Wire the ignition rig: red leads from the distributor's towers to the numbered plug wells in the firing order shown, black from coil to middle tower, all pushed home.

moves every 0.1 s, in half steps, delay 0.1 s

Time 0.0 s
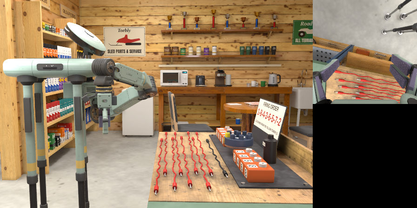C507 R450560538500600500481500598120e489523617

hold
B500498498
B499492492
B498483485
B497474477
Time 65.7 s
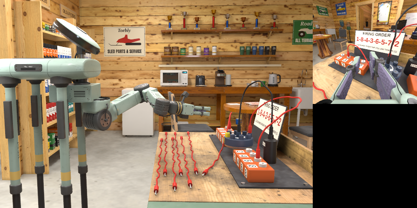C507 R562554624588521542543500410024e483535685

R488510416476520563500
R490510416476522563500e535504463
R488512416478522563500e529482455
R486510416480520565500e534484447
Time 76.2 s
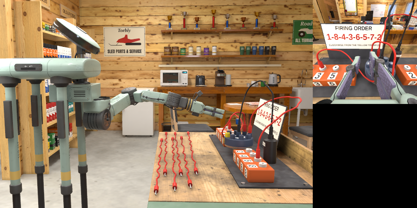C507 R580557630596528498499499400024e463540700

R439494406492462554500e623476406
R445502402488474564500e615488403
R451504405484484570500
R457504409482490571500
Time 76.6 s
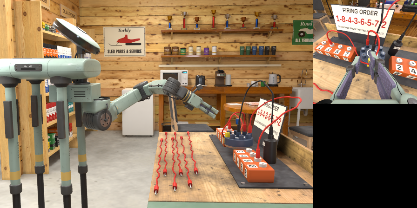C507 R568555613579559520525499403024e484532683

R459504409478488569500e563474404
R459508405476482567500e557478400
R459506405476470559500e555488398
R459510403475458551500e551502402
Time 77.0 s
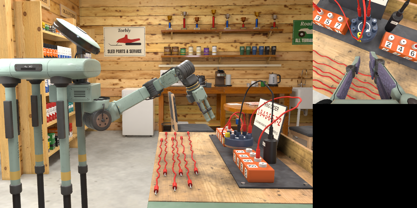C507 R559556595540590514535499406024e497527664

R461516407477446539500e542510417
R463522409479440531500e532514431
R465526411479436523500e524518447
R467534415479434519500e519522465
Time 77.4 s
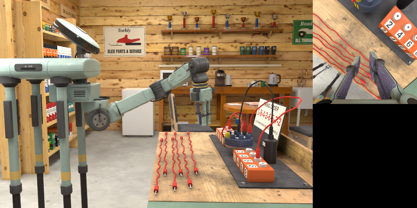C507 R552558578510599507561500421024e506529646

R470546417476434515500e517530481
R472562419474436513500e514540500
R474578429472438511500e513552518
R480592447472444507500
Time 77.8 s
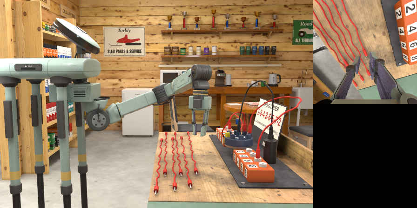C507 R545568558496599491592500462024e510534641

R489588466476458505500
R493574482486476502500
R498546494494490500500
R500518500
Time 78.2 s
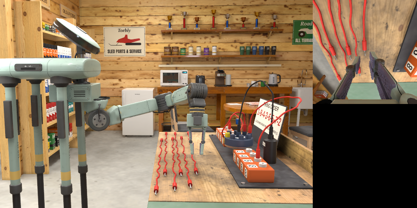C507 R542585549497597475600501491024e512546647

hold
hold
hold
R500534514
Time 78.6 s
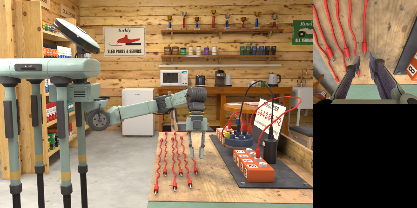C507 R542588549498597474600500492024e512548648

R501566526500498498500
R503570522
R500548508
R498528500
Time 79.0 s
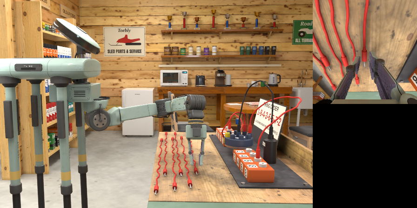C507 R542597553499597474600500493024e511554652

R500518500
R500510502
R500504500
hold
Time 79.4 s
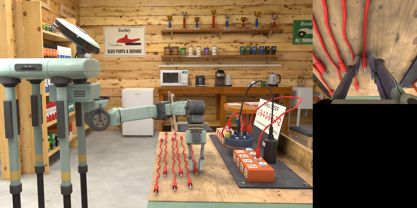C507 R542602553499597474600500493024e511556653

hold
R500500500500500500476
hold
hold
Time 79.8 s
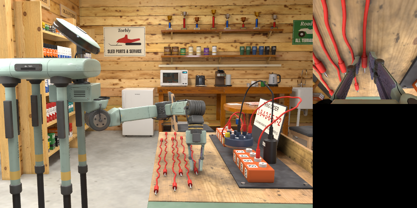C507 R542602553499597474600499493023e511556652

hold
hold
hold
hold
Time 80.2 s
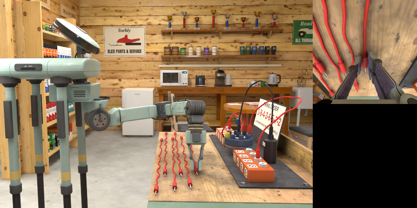C507 R542602553499597474600499493015e511556652

hold
R500484502
R502458502
R504434506504510500500e502460484
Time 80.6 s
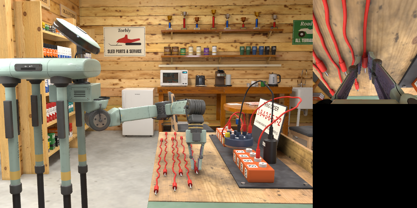C507 R542600553499597474600499493015e511556652

R508426510514530498500e505446466
R510424516524548495500e507438450
R515430522528558493500e504442448
R521432529528560489500e499446458
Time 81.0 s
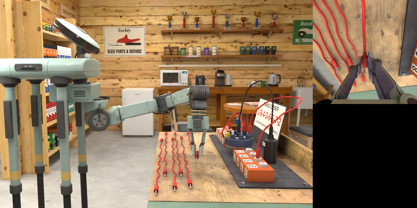C507 R543587555496598483597499475015e512546647

R527434537528560485500e495448466
R540436551525560481500e490450484
R554438566525558479500e484456504
R562444576523556475500e479460525
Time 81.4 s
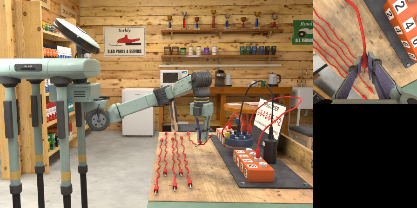C507 R550571565505600505574499432015e511536640

R560458572523556471500e477468539
R554470562521556465500e475478551
R549478551519556461500e474488561
R545482543515554458500e470494569
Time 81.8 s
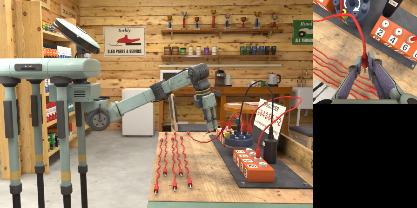C507 R562563579530595513542499409015e506529647

R545484537513550456500
R549486539510544448500
R555488540506536444500
R563492540504522438500
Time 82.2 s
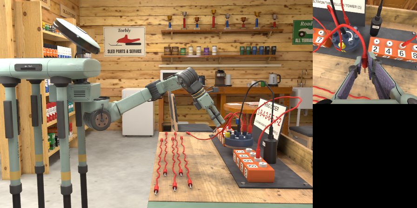C507 R572560587563578506509500400015e500530662

R573498538504502436500
R579504534506482440500
R583508530506466444500
R585508528507464454500
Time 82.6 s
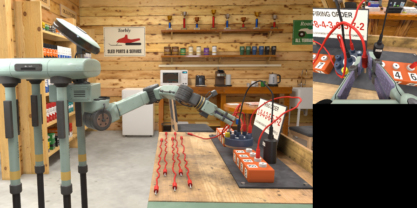C507 R587559595589545510511501401015e496536672

R587510527505470468500
R581508528503480482500e527514461
R565506522
R540502513
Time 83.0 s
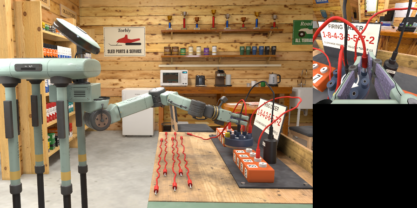C507 R604561600593526528529500404015e503540662

R520500507
hold
hold
hold
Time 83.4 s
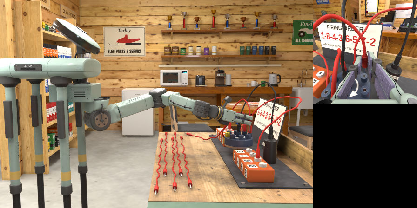C507 R608561601593526528529500404015e504540661

hold
R500510502
R498520504
R498528504
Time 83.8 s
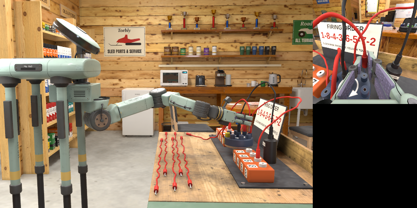C507 R608562601592526528529500404015e504541661

R498528502
R500532500
R500538500
R502540500
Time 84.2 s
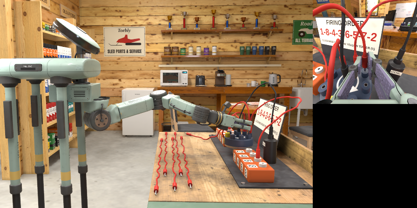C507 R607568602593525528529500404015e505543662

R502546500
R502548500
R502554500
R502544500
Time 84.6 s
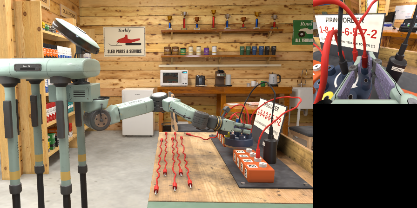C507 R607573602593523528529500404015e506547662

hold
R502530500
R502518500
R502506502e498486498
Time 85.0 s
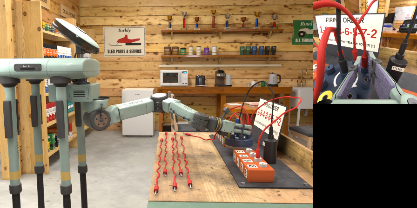C507 R607573601593522529529500404015e506548662

R502496502
R502494500
R502494500
hold
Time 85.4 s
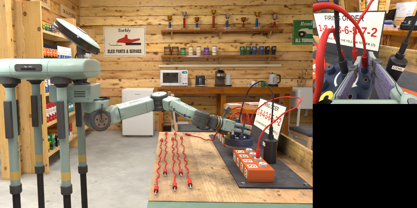C507 R607573601592526528529500404015e505546661

hold
R500500500500500500500
hold
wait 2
R500500500500500500510
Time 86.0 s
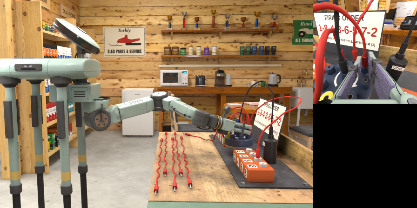C507 R607573601592526529530500404015e505545661

R500500500500500500509
hold
hold
hold
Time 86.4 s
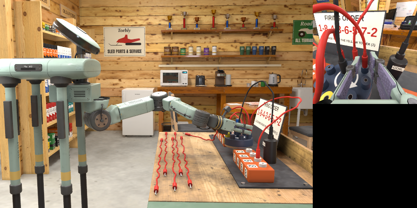C507 R607572601592526529530500404024e505545661

hold
R490496498
R470486491500500498500
R441472482500502496500
R415458472502506492500
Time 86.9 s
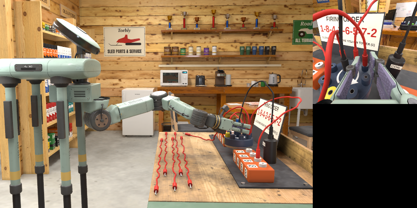C507 R603571600593525528529500404024e505545662

R399446477504512484500
R392432491507524470500
R405434521507536462500e417468596
R430452560503544462500e378488634
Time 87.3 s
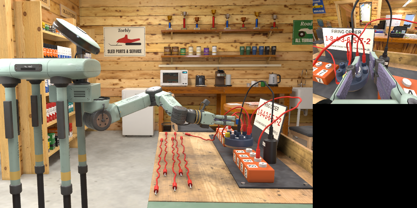C507 R583559597598510517517500401024e499539670

R452474585501548470500
R467488589499548480500
R476492575500548488500
R482496565500548494500
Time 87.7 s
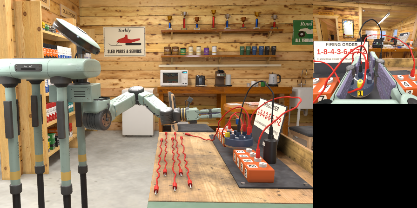C507 R574554612598492484484499401024e471540696

R486498560502546500500
R486500556502546504500
R488500552504544508500
R490504552506544510500
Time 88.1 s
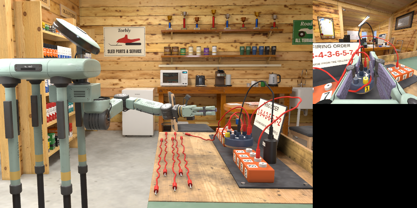C507 R571553622590492458457500410024e448552708

R489502550508546512500
R489502550510546514500
R490502552514548514500
R488504552518550515500
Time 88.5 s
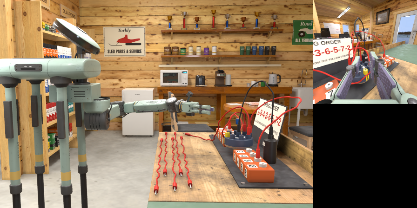C507 R568553635570503428428500430024e441562710

R488504554522550515500
R486504560529550517500
R486504566535550517500e579434472
R486506574540548515500e587422461
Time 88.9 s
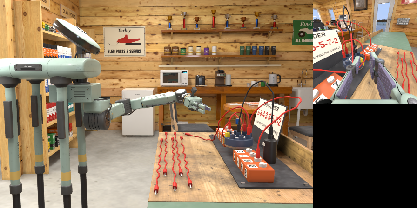C507 R566554645544520413411500455024e450559708

R486506584548546513500
R485508596556538512500
R483510611562526512500
R484514625568514510500
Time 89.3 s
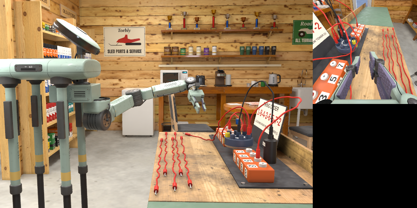C507 R562556666511556418401500487024e468544699

R484518629570502508500
R484522631572494508500e503436472
R484530631572488508500e493442482
R486538626570488510500
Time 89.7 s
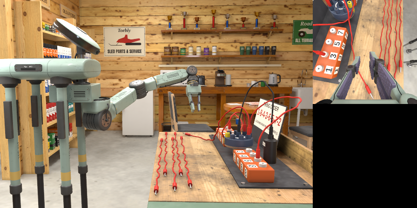C507 R559560692506588453401500487024e474531691

R488550624570492510500
R487564618572496512500
R489576604566498512500e482500509
R492586580558500510500e481524523
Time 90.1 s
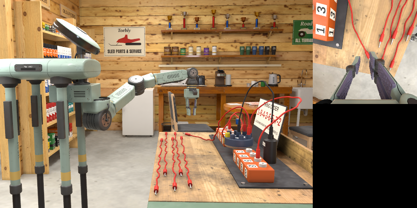C507 R555571717499600499402499482024e472525689

R496584552544502507500e483528525
R501570526528502503500e488522516
R500544508
R502524500
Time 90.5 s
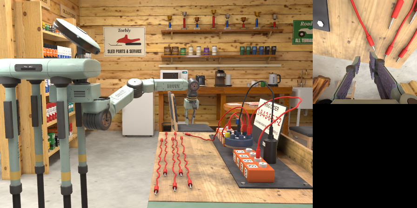C507 R554586726495597524402499482024e469530693

R502506500
hold
hold
R495516482502474500500
R493532464502448500500
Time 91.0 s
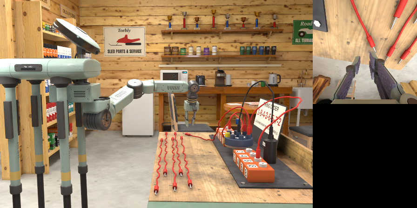C507 R554588726495597525402500482024e469531694

R493542454502436500500
R491542458500438500500
R493540472500458500500
R498536488
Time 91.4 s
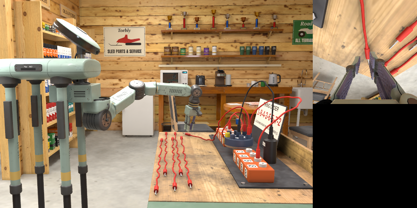C507 R553594719487596523414500450024e472532692

R500530498
R500518502
R500508500
hold
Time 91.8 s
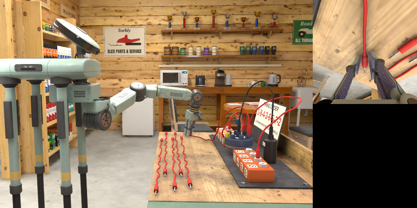C507 R553601717484596521421500439024e473535693

R500500500
hold
R500500500500500500476
hold
hold
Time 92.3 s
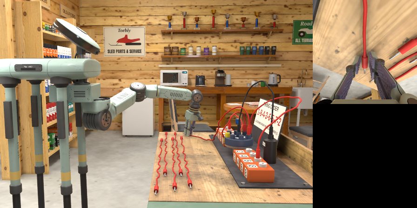C507 R553602717484596521420500439023e473535693

hold
hold
hold
hold
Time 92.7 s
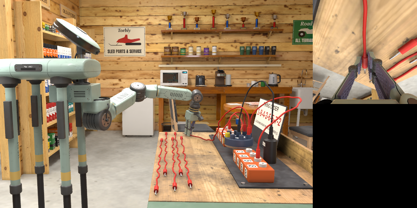C507 R553602717484596521420500439015e473535693

hold
R500496500
R500472500
R502444498496500496500
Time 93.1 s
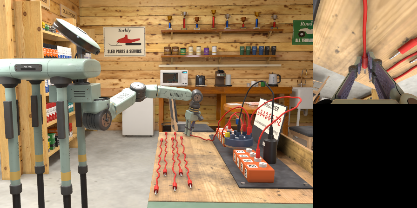C507 R552601717484596521420500439015e473535693

R506430492482506485500
R508434490463514475500
R510438486449518467500
R511444482441518464500
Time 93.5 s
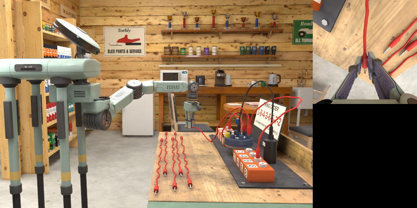C507 R554587715497600505417500445015e468531694

R515448478439518464500
R517450473439516466500
R525452461437510466500
R533456449435502466500
